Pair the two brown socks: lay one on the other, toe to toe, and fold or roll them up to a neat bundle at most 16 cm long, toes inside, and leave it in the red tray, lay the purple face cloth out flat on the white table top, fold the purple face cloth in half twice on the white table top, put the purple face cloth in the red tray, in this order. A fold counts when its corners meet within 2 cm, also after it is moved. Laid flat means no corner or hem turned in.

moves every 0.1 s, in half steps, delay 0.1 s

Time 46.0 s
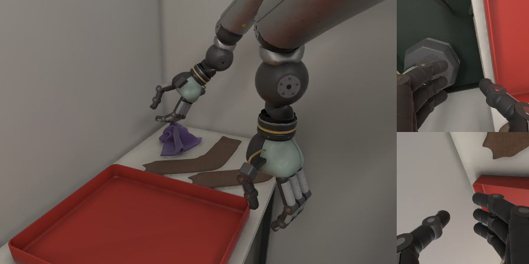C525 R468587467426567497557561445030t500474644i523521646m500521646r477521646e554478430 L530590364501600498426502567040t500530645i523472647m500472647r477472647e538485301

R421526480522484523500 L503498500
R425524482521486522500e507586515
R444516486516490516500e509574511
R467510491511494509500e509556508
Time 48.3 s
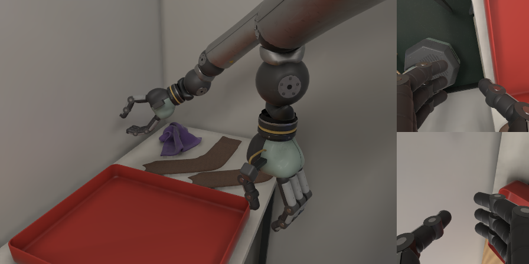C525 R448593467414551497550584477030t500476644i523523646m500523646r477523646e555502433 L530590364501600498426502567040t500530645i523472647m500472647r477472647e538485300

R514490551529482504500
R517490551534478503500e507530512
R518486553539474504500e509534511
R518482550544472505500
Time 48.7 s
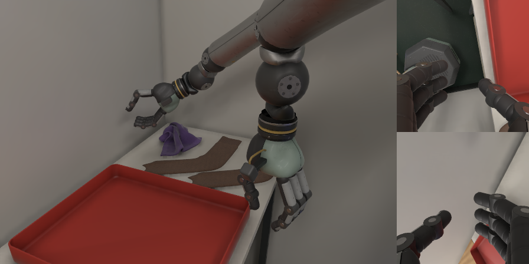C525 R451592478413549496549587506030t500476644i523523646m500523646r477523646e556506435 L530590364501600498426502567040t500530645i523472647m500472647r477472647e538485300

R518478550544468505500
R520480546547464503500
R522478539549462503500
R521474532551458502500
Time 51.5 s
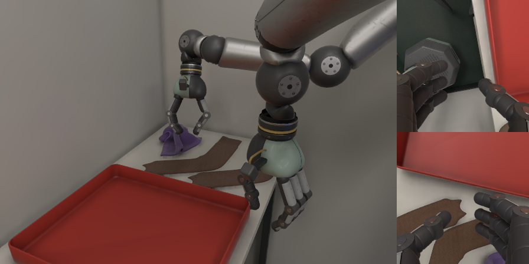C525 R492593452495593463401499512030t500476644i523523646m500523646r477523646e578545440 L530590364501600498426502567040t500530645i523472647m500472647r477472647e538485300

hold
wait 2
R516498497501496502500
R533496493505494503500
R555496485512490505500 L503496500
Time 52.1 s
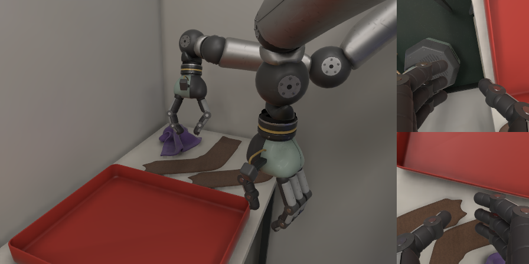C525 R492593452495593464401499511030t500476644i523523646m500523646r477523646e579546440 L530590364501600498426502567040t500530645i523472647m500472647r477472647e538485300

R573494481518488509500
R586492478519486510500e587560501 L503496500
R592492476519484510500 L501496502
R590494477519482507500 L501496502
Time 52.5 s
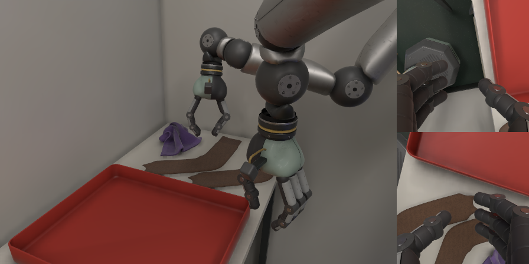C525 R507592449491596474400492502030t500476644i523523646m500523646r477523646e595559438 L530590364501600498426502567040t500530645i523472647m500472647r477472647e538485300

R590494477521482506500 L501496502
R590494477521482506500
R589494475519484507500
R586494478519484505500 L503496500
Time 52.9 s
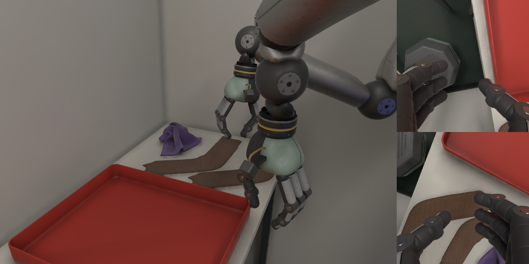C525 R526590444487599488402486487030t500476644i523523646m500523646r477523646e616568443 L530590364501600498426502567040t500530645i523472647m500472647r477472647e538485301

R578494482518486503500
R561496486513490503500 L501498502502500499500
R541498489507492502500
R519498495504496502500 L500498500
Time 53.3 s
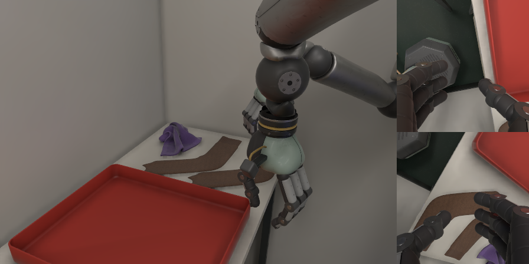C525 R543589440484599500404485476030t500476644i523523646m500523646r477523646e632570452 L530589364502600499426502567040t500530645i523472647m500472647r477472647e538484300

hold
hold
hold
R503498500
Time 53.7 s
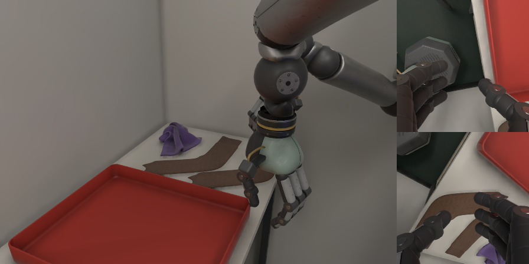C525 R545589439483599502405484474030t500476644i523523646m500523646r477523646e635570454 L530589364502600499426502567040t500530645i523472647m500472647r477472647e538484300

B503501493
B509502482
B515503469
B521503458
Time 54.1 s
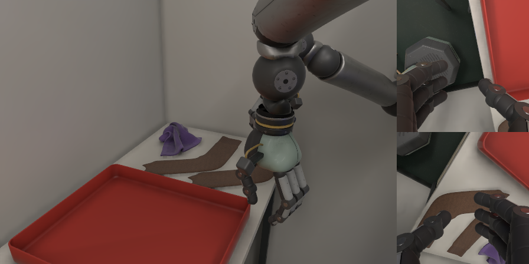C525 R545589441483599502404484476030t500476644i523523646m500523646r477523646e635570454 L528589367501600499428502569040t500530645i523472647m500472647r477472647e534484303

B526504448
B531504438
B534505431
B536505428
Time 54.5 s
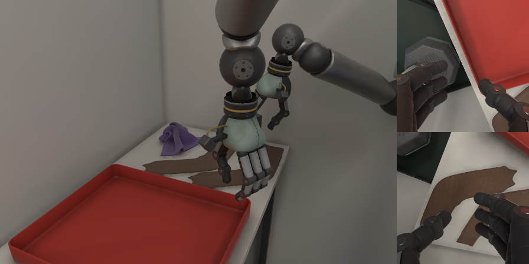C525 R544589457484599505402484491030t500476644i523523646m500523646r477523646e635570455 L516589386502600499439502579040t500530645i523472647m500472647r477472647e513485322

B537505425
B537504424
B536504427
B534504430
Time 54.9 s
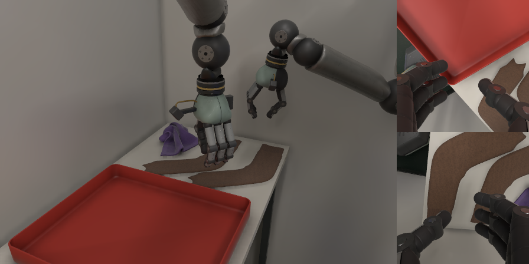C525 R548589480485599508402484513030t500476644i523523646m500523646r477523646e636570458 L505589417501600498458502591040t500530645i523472647m500472647r477472647e487484355

B530504438
B527504445
B522504455
B516503467
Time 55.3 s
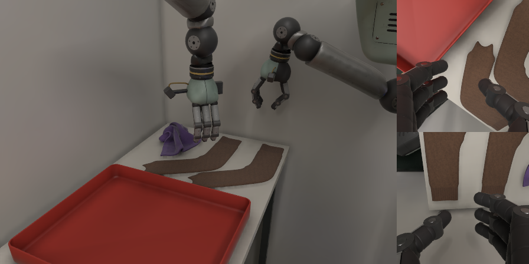C525 R556589498487599511407484532030t500476644i523523646m500523646r477523646e638570459 L501589445501600498477502597040t500530645i523472647m500472647r477472647e472484387

B510502479
hold
hold
hold
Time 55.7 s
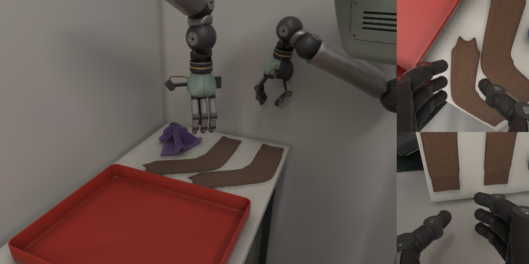C525 R559589504488599511409484539030t500476644i523523646m500523646r477523646e639570460 L501589455501600498484502599040t500530645i523472647m500472647r477472647e467484399

hold
hold
hold
hold
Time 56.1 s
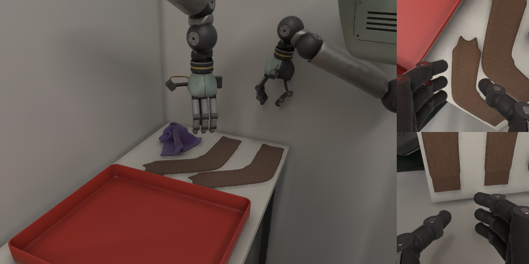C525 R559589504488599512409484538030t500476644i523523646m500523646r477523646e639570460 L501589454501600498484502599040t500530645i523472647m500472647r477472647e468484399

hold
hold
hold
R502500499 L502500499
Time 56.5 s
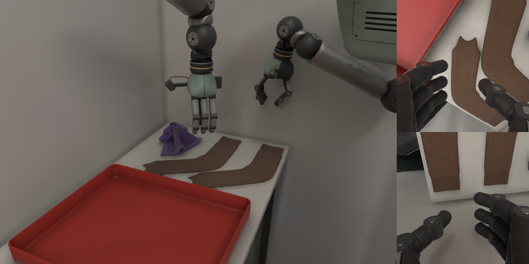C525 R559589504488599512409484538030t500476644i523523646m500523646r477523646e639570460 L501589454501600498484502599040t500530645i523472647m500472647r477472647e468484399

R500508500e496510501 L502508499e501510502
R502524499e496524501 L502524499e501526502
R502538499e497538500 L502538499e501540502
R502548499e499542498 L502548499e501548502
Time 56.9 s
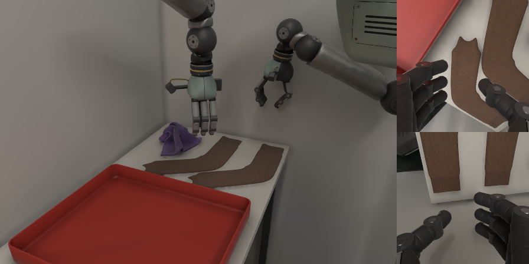C525 R559592504488599512409484538030t500476644i523523646m500523646r477523646e639573460 L501592454501600498484502599040t500530645i523472647m500472647r477472647e468487399

R502550499e500542497 L502550499e503548503
R502540499e497540500 L502540499e501542502
R502536499e496540501 L502536499e501540502
R502536499e496540501 L502538499e501540502
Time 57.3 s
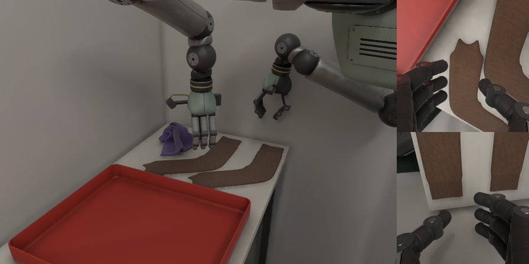C525 R559601504488599512409484538030t500476644i523523646m500523646r477523646e639582459 L501601454501600498484502599040t500530645i523472647m500472647r477472647e468497399

R502536499e497540503 L502536499e501538502
R502524499e494538508 L502522499e500530500
hold
hold
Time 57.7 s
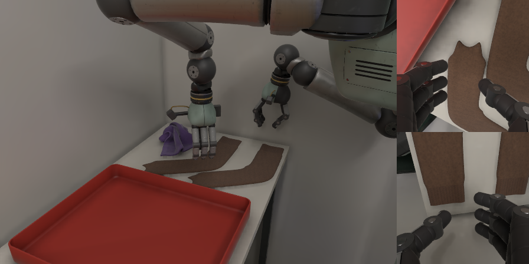C525 R559610504488599512409484538030t500476644i523523646m500523646r477523646e639590460 L501610454501600498484502599040t500530645i523472647m500472647r477472647e468505399

hold
hold
hold
R502508499499500498500 L500510500
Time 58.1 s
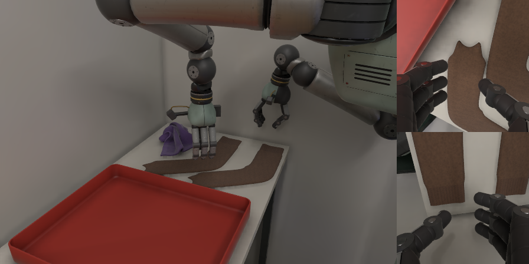C525 R559610504488599512409484538030t500476644i523523646m500523646r477523646e639591460 L501609454501600498484502599040t500530645i523472647m500472647r477472647e468505399

R500520500496500495500 L500520500
R500536500494500492500 L500536503
R500548500491502492500 L497548505498502501500
R498556501489502491500 L498556504497502500500
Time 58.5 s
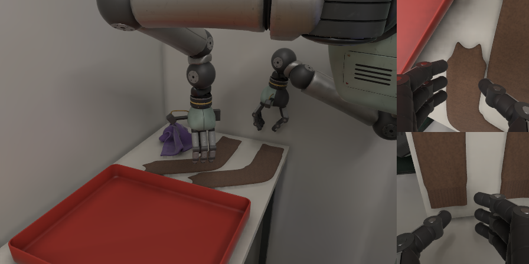C525 R559614504491599509409488539030t500476644i523523646m500523646r477523646e637591459 L501614455501600498484502599040t500530645i523472647m500472647r477472647e468508400

R498556501490500488500 L498556507
R499552498491500489500 L498554504500502500500
R499548498495500494500 L498548501498502501500
R502540499497500497500 L500540500
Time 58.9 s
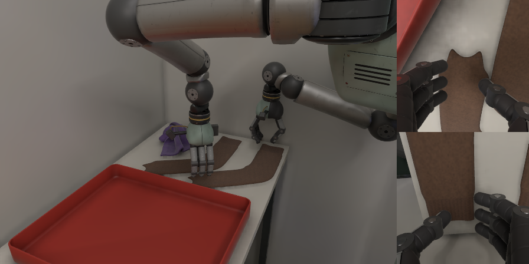C525 R559625504499600502408498540030t500476644i523523646m500523646r477523646e633591458 L500625456501600496485504599040t500530645i523472647m500472647r477472647e470515404

R504530499 L502530499
R502520499 L502520499
R502512499 L502512499
R500506500
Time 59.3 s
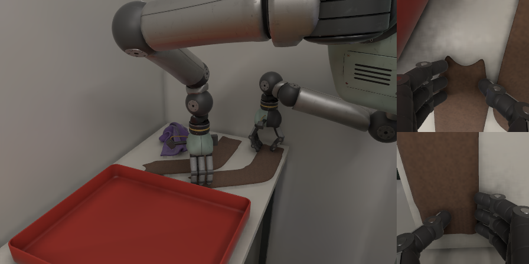C525 R559634504501600500408501540030t500476644i523523646m500523646r477523646e633591456 L500633456501600496485504599039t500529645i523472647m500472647r477472647e472519405

hold
Rt500499501 Lt500502500
Ri500501501 Lt500502501
Rt500500501i500500501m500499500r500499500 Lt500500501i500501500m500501500r500501500
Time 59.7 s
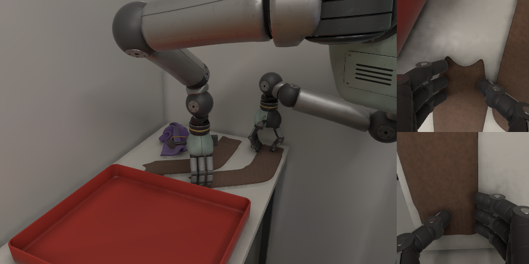C525 R559634504501600500408501540030t500475645i523522646m500523646r477523646e632591456 L500634457500600497485503599038t500528644i523472647m500472647r477472647e472520405

Rt500504500i500497500m500496500r500496500 Lt500496501i500505500m500505500r500505500
Ri500496500
Rt500505500m500496500r500496500 L502506496t500496500i500505500m500505500r500505500
R502506499500500500500t500504500i500496500m500496500r500496500 Lt500495500i500505500m500505500r500505500
Rt500504500i500496500m500496500r500496500 Li500505500m500505500r500505500
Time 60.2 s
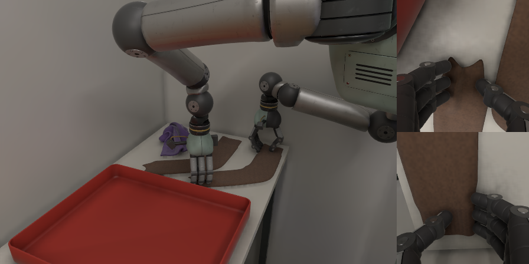C525 R559634504501600500408501540024t500478645i523519646m500519646r477519646e632591456 L500634457500600497485503599031t500526645i523477647m500477647r477477647e472520405

Rt500504500m500496500r500496500 Lt500496500i500505500m500505500r500505500
Ri500497500m500496500r500496500 Lt500496500i500505500m500505500r500505500
Rt500503501i500497501m500496500r500496500 Li500505500m500505500r500505500
Rt500503501i500497501m500496500r500496500 Lt500496501i500505500m500505500r500505500
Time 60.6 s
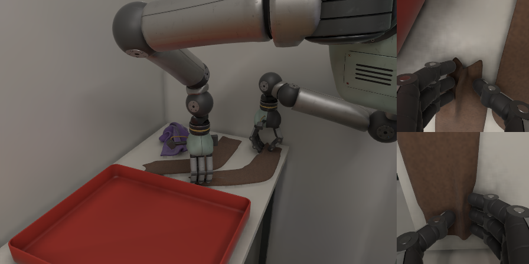C525 R559634504501600499408502540015t500482644i523515646m500515646r477515646e632591456 L500634457500600497485503599021t500521644i523483647m500482647r477482646e472520405

Rt500503501i500497501m500496500r500495500 Li500505500m500505500r500505500
Rt500504500i500496500m500495500r500495500 Lt500497501i500505500m500505500r500505500
Rt500504500i500495500m500495500r500495500 Lt500496500i500505500m500505500r500505500
Rt500504500i500495500m500495500r500495500 Lt500496500i500505500m500505500r500505500
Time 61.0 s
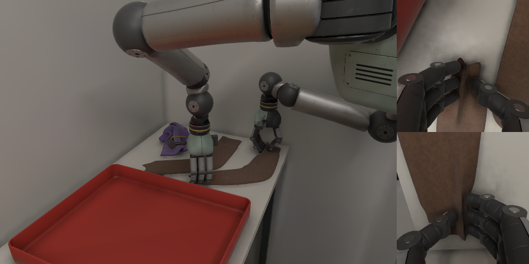C525 R559634504501600499408501540007t500485645i523511646m500510646r477509647e632591456 L500634457500600497485503599011t500517645i523488647m500488646r477488646e472520405

Rt500504500i500496500m500495500r500495500 Lt500496500i500505500m500505500r500505500
Rt500499501i500496501m500495500r500495500 Lt500496501i500505500m500505500r500504500
Ri500496500m500494499r500495500 Li500505500m500505500r500504500
Ri500495500m500493499 Lt500496500i500506499m500505500r500504500
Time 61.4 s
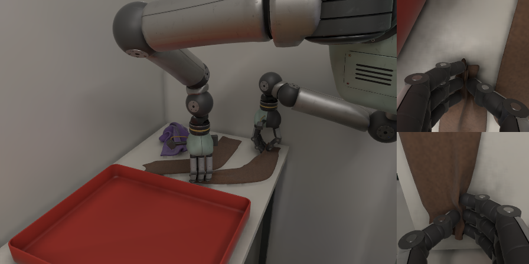C525 R559634504501600499408501540002t500488645i523506647m500507647r477504647e632591456 L500634457501600496485504599002t500513644i523494647m500494646r477494646e472520405

R504506499t500503499i500499499m500497498r500499499 Lt500501500i500505500m500501500r500505500
Rt500508497i500498498m500495497r500498498 Lt500499500i500501500m500502499r500502500
Rt500512496i500496498m500493497r500496498 Lt500495498i500502499m500504498r500501499
Rt500511496m500492497r500496498 Lt500491497i500503498m500506498r500502499
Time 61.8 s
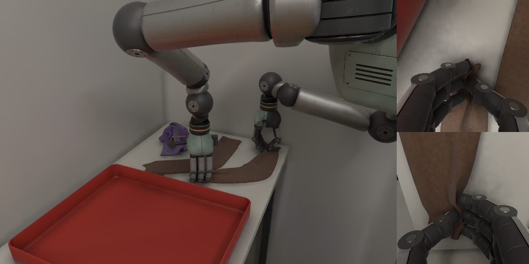C525 R559634504501600500408501540001t500487645i523502646m500506647r477501646e632591456 L500634457501600496485504599001t500513645i523498647m500494647r477498647e472520405

Rm500491497 Lt500488495i500505497m500508497r500504498
hold
Lm500508497
Lr500501499
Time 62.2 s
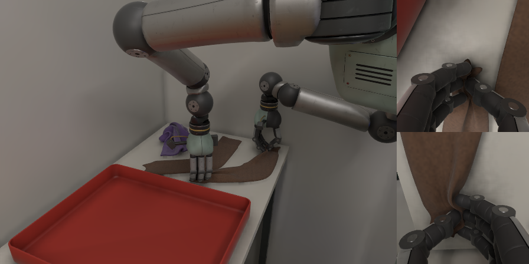C525 R559634504501600500408501540000t500489644i523500645m500507647r477498644e632591456 L500634457500600496485504599000t500512645i523502645m500494647r477500645e472520405

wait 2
R500496500 L499498496
R499484498501500502500 L496486493
R495464497502500506500 L492464491
R492448494505500509500t500509496 L491446489
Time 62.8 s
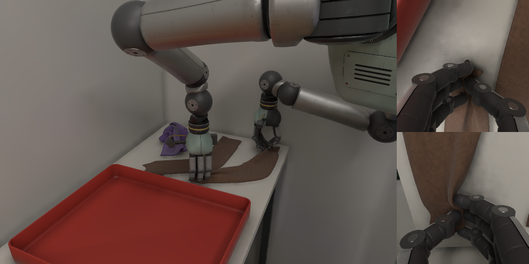C525 R558632504500600500408500540000t500490644i523499645m500507648r477497644e632591457 L499632456501600496485504599000t500511644i523502644m500493647r477501644e471519405

R488434489508500509500 L486434486503500500500e484454477
R484428484512500511500 L479426484
R479422481516500513500 L473422483503500500500
R476422478516502513500 L467422483503500500500
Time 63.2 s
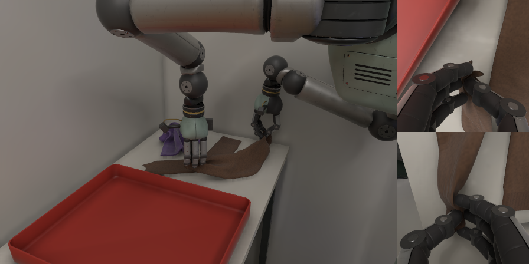C525 R555617502492599507409490540000t500490644i523499645m500508648r477497644e634591459 L495617453500600498485502599000t500511644i523503644m500493647r477501644e468510399

R472428476514502514500 L463426481
R470438476513502513500 L459436479503502500500
R465462474508502506500 L455462480
R460488476501504502500 L451490481500504500500
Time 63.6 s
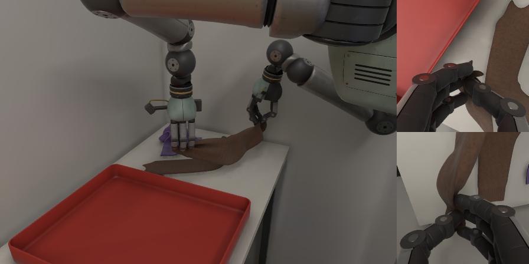C525 R548602497483597518411477539000t500490644i523499645m500508648r477497644e635590466 L486602449500600500486500599000t500511644i523503644m500493647r477501644e464500388

R460514492496504498500 L452514496
R462532511493502498500 L458530512
R469540526492502496500 L466538525498502501500
R474542535493502495500 L474542535
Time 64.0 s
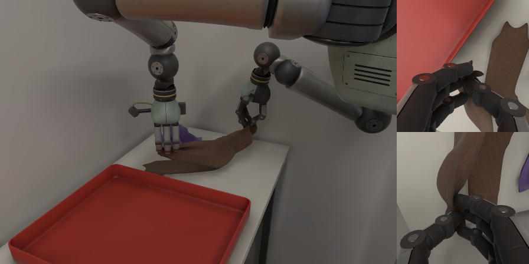C525 R539606497485598516411480542000t500490644i523499645m500508648r477497644e627589467 L476606449500600499488501599000t500511644i523503644m500493647r477501644e463501384

R476540540493500495500 L478542539498500501500
R476540540493500495500 L477542538
R477542538493500495500 L475540539498500501500e519522554
R474542537493500495500 L474542537e522522555
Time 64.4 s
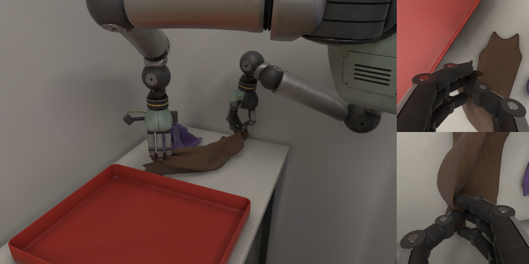C525 R533616505490599510411486543000t500490644i523499645m500508648r477497644e619588466 L470616458500600498488502599000t500511644i523503644m500493647r477501644e466506394

R475542539493500495500 L475540539500500500500
R475540539493500495500 L475540536
R477538538495498497500 L477538535498500501500
R480536532495500497500 L480536532
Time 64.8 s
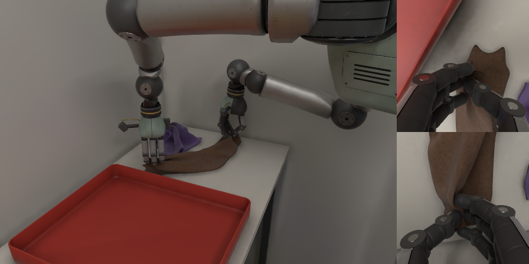C525 R527625513494600504410493544000t500490644i523499645m500508648r477497644e609585466 L464625466501600497488503599000t500511644i523503644m500493647r477501644e470512404

R486526524497500497500 L486526524
R490514516499500498500 L492516515
R498506507 L497506505
hold
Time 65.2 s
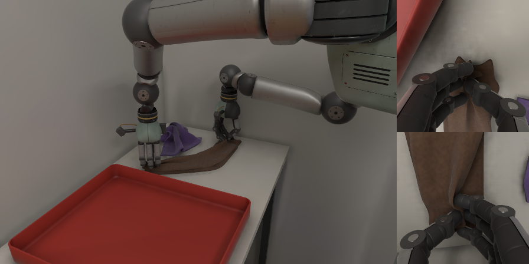C525 R524631518497600502410496544000t500490644i523499645m500508648r477497644e602582469 L461631471500600496489504599000t500511644i523503644m500493647r477501644e475517412

hold
L502498499
Lt500491496
Rt500503498i500505500m500497497r500506501 Lt500498498i500492502m500501498r500492502
Rt500491500i500516501m500509498r500516502 Lt500511500i500480503m500487500r500479503
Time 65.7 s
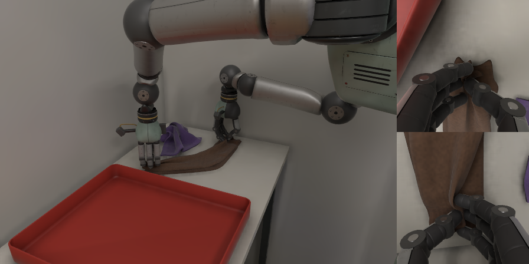C525 R524631518496600502410496544000t500490644i523499645m500508648r477497644e602582469 L461631471500600496489504599000t500511644i523503644m500493647r477501644e476518413

R502498499t500484501i500524502m500513499r500520502 Lt500520500i500475502m500483499r500474502
Rt500483501m500517499r500522501 Lt500520501i500475501m500484500r500481501
Ri500513501m500512500r500516501 Li500483500m500486500r500485500
Rt500494500 Li500490500
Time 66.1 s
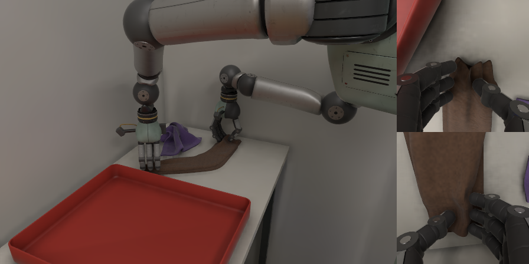C525 R524631518496600502410496544023t500479645i523520647m500519647r477516646e602582469 L461631471500600496489504599028t500525645i523479647m500479647r477478647e476518413

hold
hold
Lt500501500
R502496499 L502496499
R502488499 L502486499
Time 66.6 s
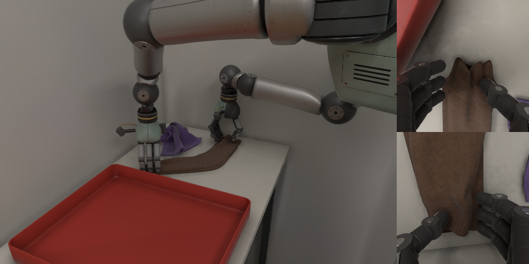C525 R524631518496600502410496544035t500473645i523526647m500526646r477525647e602582469 L461631471500600496488504599044t500532645i523470647m500470647r477469647e476518413

R502476499 L503474497500498500500
R500462500501498502500 L507462499500492500500
R496456501t500501500i500497500m500499500r500498500 L516458500500482500500t500502500i500498500m500498500r500499500
R485462504501496502500i500498499r500499500 L527464504500466500500t500505500i500495500m500495500r500495500
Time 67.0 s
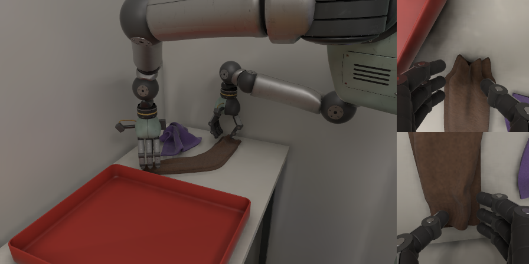C525 R523626518496600502410495543035t500473645i523526647m500526646r477526647e602582469 L461626471500600496486504599044t500532645i523470647m500470647r477469647e474515411

R478474505501494502500t500505499i500497499m500498500r500497500 L538476505500450500500t500508500i500492500m500491500r500492500
R473482505503492503500t500502500i500499500m500498500r500498500 L545486507501438502500t500511500i500490500m500489500r500490500
R471488506504492502500t500503500i500498500 L548492507501434502500t500512500i500489500m500489500r500489500
R470490507503492500500t500500501i500500501 L550494507500430500500
